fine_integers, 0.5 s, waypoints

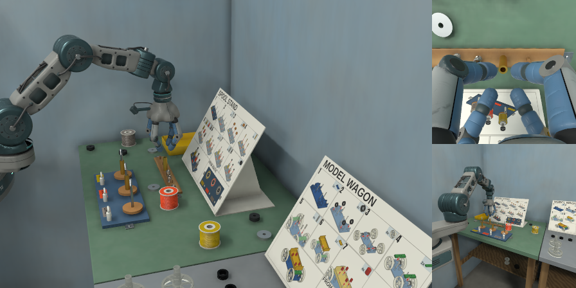R 654 209 906, -1 0 -100, 54 84 0, 32, tips 0 -25 157, 25 0 157, 0 26 157, -26 0 157. Base. Camera 698 -1315 1544, 8 92 -39, 100 -9 0
65442,20860,90575,-8835,-30075,29,3207,0,-2539,15709,2522,0,15717,0,2568,15725,-2564,0,15734,0,0,0

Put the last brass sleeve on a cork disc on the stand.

65398,20748,83522,-8846,-30098,-8,3253,0,-2585,15708,2514,0,15721,0,2637,15723,-2642,0,15735,3,1,0
